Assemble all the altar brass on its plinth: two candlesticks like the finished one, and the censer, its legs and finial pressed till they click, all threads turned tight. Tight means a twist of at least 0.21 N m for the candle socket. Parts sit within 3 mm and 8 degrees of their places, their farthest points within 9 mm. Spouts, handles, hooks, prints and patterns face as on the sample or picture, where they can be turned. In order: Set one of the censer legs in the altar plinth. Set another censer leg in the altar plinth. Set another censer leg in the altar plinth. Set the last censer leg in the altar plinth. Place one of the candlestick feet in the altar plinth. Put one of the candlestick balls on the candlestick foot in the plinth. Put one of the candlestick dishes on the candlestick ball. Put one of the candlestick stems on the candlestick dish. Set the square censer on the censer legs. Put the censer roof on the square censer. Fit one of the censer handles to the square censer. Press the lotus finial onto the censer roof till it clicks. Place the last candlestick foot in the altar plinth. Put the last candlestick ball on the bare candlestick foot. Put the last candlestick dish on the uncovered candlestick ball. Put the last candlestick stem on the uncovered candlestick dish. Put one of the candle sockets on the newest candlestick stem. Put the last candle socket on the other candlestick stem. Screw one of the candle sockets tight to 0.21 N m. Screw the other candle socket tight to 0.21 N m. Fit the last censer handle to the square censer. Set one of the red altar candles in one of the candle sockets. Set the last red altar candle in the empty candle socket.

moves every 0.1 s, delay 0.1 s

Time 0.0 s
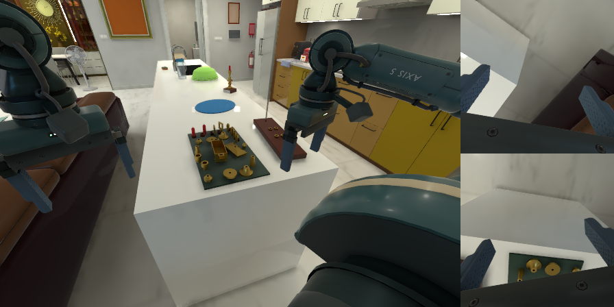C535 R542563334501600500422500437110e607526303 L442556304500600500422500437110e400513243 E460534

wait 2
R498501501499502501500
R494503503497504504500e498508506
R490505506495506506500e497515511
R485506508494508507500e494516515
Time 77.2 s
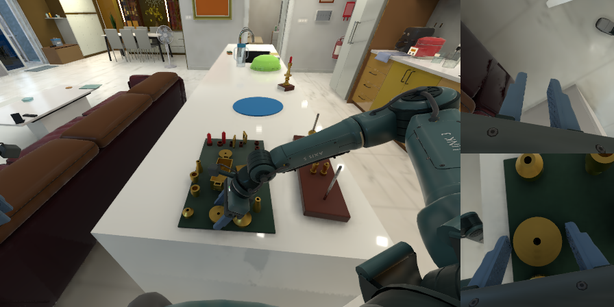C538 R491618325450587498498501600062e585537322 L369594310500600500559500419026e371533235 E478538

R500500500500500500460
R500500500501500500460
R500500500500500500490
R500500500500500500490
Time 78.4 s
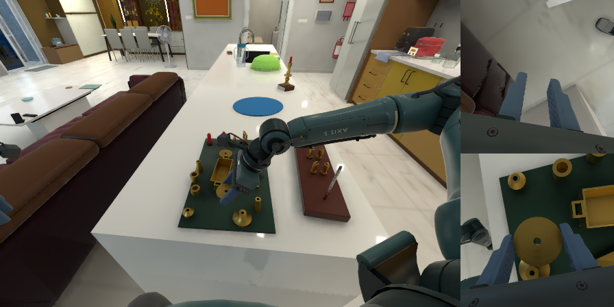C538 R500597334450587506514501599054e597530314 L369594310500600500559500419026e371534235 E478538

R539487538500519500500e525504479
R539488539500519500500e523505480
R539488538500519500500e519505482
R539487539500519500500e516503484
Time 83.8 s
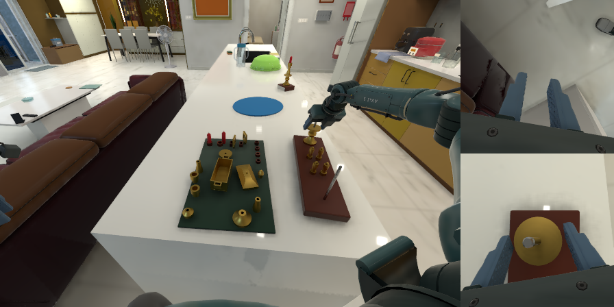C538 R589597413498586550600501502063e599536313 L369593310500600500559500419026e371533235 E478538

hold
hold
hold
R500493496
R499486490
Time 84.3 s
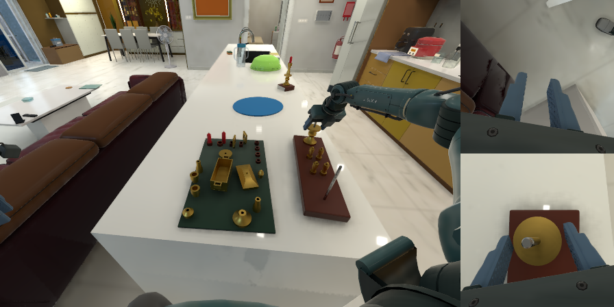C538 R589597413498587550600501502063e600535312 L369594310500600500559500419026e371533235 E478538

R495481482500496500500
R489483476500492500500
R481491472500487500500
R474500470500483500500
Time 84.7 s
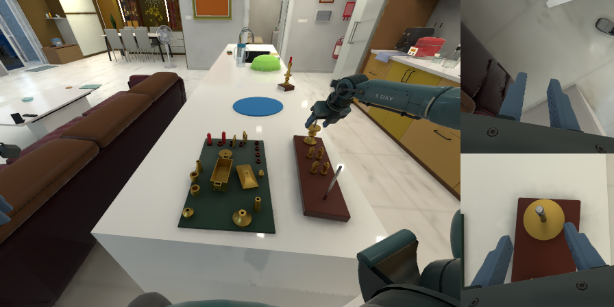C538 R584590403493586550599501513063e608534305 L369594310500600500559500419026e371533235 E478538

R471506470500480500500
R471507470500480500475
R472506470499481500500
R472506470499481500500
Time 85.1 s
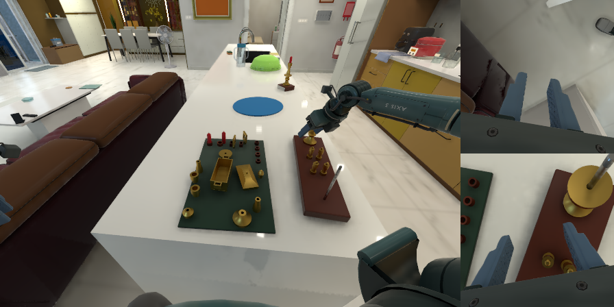C538 R572592391479586546592501540053e614537298 L369594310500600500559500419026e371533235 E478538

R472506470499480501500
R471506470500480501500
R472506470500481500500
R473507469500481500500
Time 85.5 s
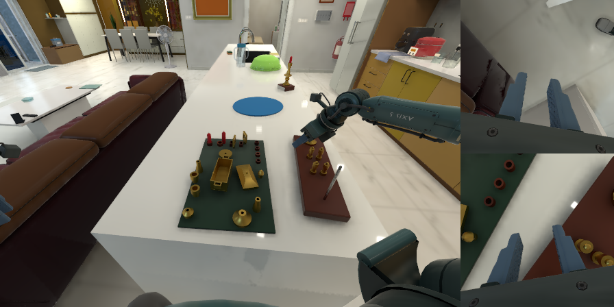C538 R559595378467586538577501564038e616539294 L369593310500600500559500419026e371533235 E478538

R473507469499480500500
R472506469499481500500
R473505469500481500500e500499499
R473505468500481501500e499498499
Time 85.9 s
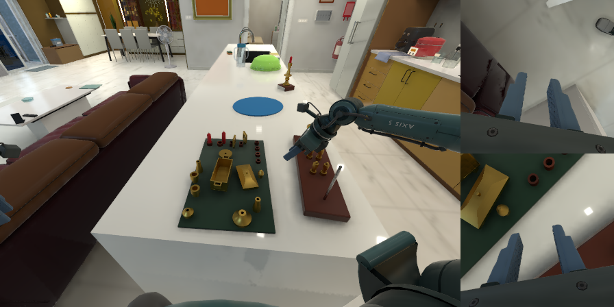C538 R546598363457586526553501585038e617540293 L369594310500600500559500419026e371534235 E478538

R474506469500481501500
R474507469500480500500
R474506469500480500500
R474506468499481500500
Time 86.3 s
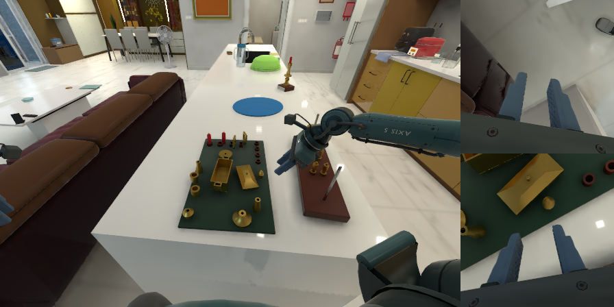C538 R536600352451586515529501596038e617540294 L369594310500600500559500419026e371534235 E478538

R475505469500481500500
R474505468500481500500
R474505469500481500500e490493512
R476506470500482500500
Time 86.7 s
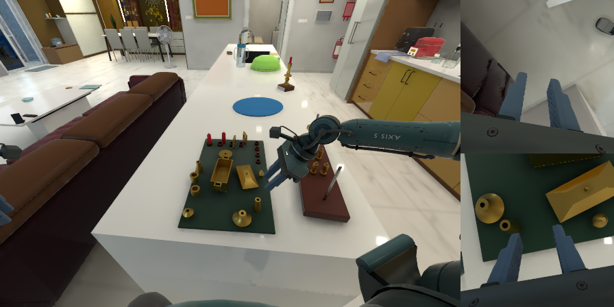C538 R525602339449586501502500600038e614538298 L369594310500600500559500419026e371534235 E478538

R481504476500485500500
R487504482499489500500
R493502491500494500500
hold
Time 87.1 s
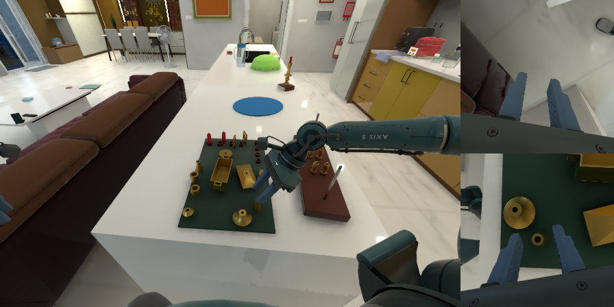C538 R519603331450586492485500599038e611536302 L369593310500600500559500419026e371533235 E478538

hold
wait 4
R501500501
hold
hold
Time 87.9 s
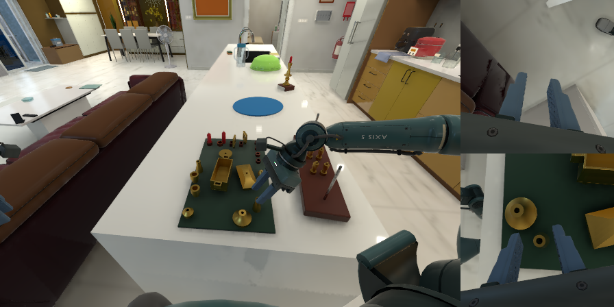C538 R519603331450586492485500599038e611537302 L369593310500600500559500419026e371533235 E478538

hold
R500508500499500500500
R500517499
R500527499
R500532500
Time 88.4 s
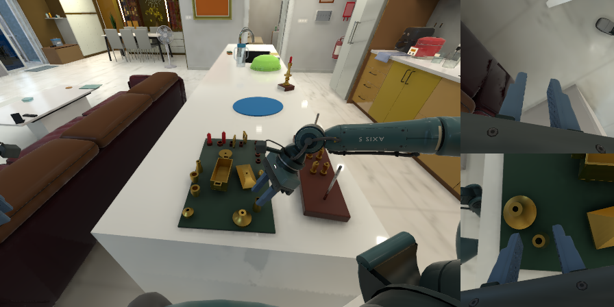C538 R519608331450586492485501599038e610538303 L369593310500600500559500419026e371533235 E478538

R500526500
R500515500
R500506500e500506501
hold
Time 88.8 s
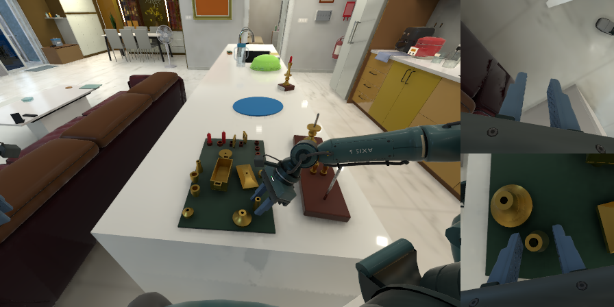C538 R519617331450586492485501599038e608540305 L369593310500600500559500419026e371533235 E478538

hold
R500500500500500500462
hold
hold
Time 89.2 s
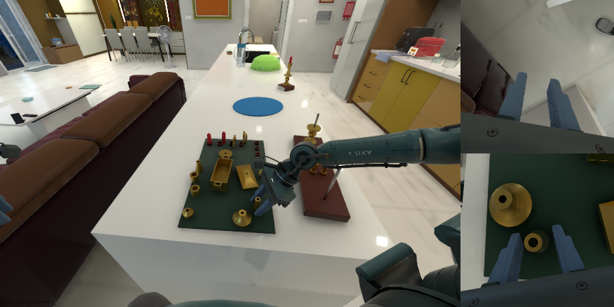C538 R520618331450586492485501599025e608541305 L369594310500600500559500419026e371534235 E478538

hold
R500499500
R500492500
R501484501
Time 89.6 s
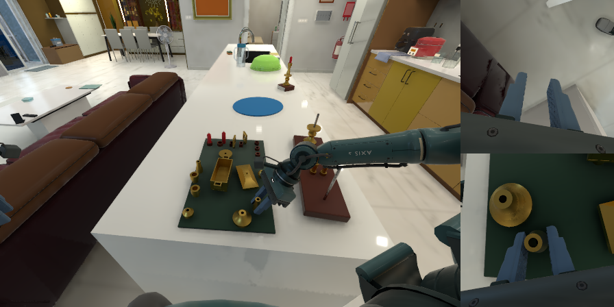C538 R520618331450586492485501599024e608541305 L369594310500600500559500419026e371534235 E478538

R504482505500503500500
R508483512500506500500
R516484522500511500500
R522483531500516500500
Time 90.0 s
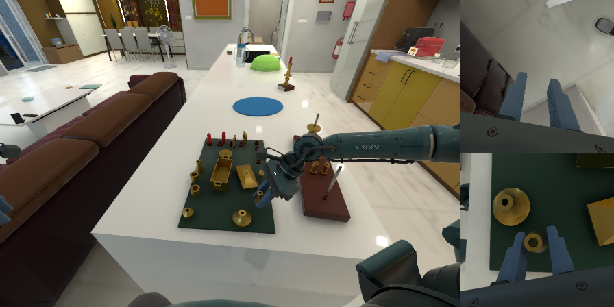C538 R522610334450586495491501600024e612540301 L369594310500600500559500419026e371534235 E478538

R525483534500518500500
R526483534500519500500
R527483535500519500500
R527484535500519500500
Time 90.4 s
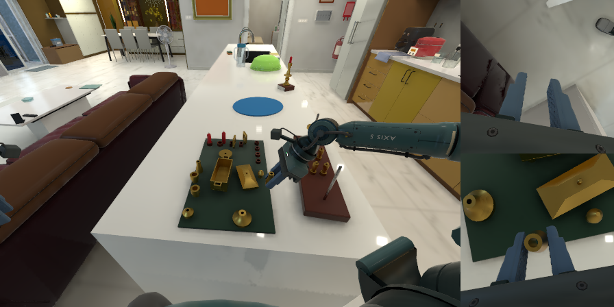C538 R534603350450586509521502598024e615540296 L369594310500600500559500419026e371534235 E478538

R526484535500518500500
R527484534500518500500
R527483534501519500500
R527483534501519500500
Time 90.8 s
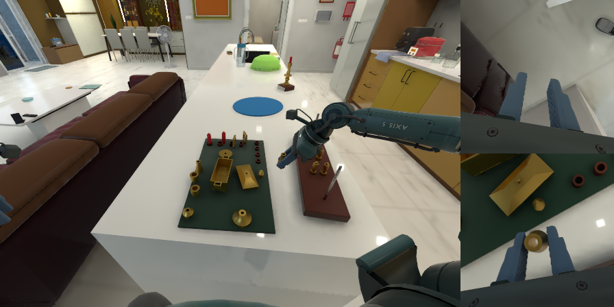C538 R546596365454586522547502588024e616540294 L369594310500600500559500419026e371534235 E478538

R527483534500518499500
R528483534500518499500e495493505
R528483534500518500500e496492505
R528483534501519500500
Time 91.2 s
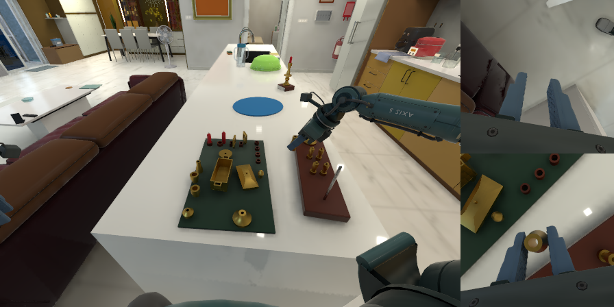C538 R557590377461586532566502575024e615537296 L369594310500600500559500419026e371533235 E478538

R528484534500519500500
R529483534500519500500
R529483534500518499500
R529483533501518499500
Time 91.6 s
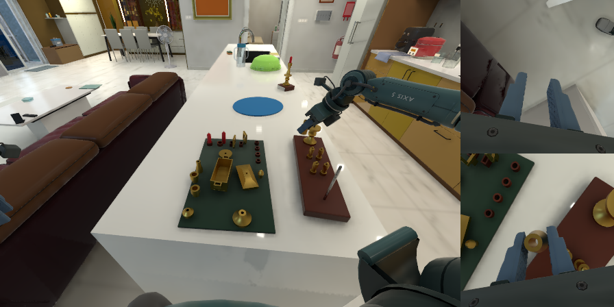C538 R569583391471587541584502554024e611535301 L369594310500600500559500419026e371533235 E478538

R529483533501519499500
R529483533500519500500
R527484532500518500500
R525488529501516500500e480489517
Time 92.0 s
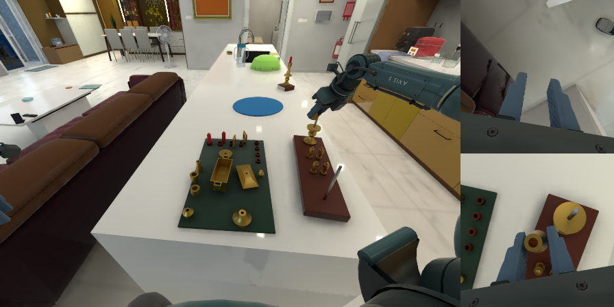C538 R581576406484587547595502530024e604531308 L369593310500600500559500419026e371533235 E478538

R518497520501512499500
R511503512501507499500
R505506505500503499500
hold
